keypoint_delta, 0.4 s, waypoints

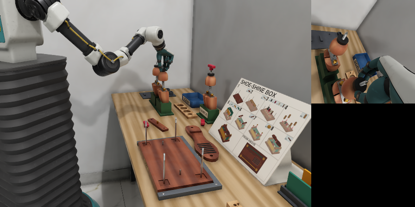R 41 278 1397, -1 100 0, 57 0 82, 27, tips 15 26 124, 24 69 125, 6 67 125, -10 41 57, -21 40 52. Base. Camera 536, 0 33 94, 100 1 0

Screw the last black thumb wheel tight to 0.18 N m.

R500500501494500537504500463t503519495i498491498m500490497r499502498l500501499 B500500500
